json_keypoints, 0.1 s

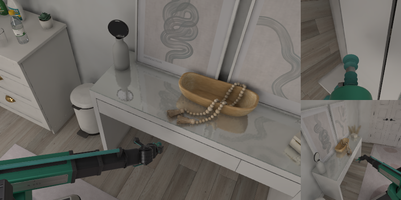R 185 -727 66, 55 -54 -64, 55 -35 76, 40. Camera -513 -461 1261, 63 -20 -75, -30 -95 0
{"arm": {"points": [119.4, -662.2, 142.3, 168.5, -716.9, 42.8, 201.2, -737.8, 88.6]}}

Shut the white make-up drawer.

{"done": true}
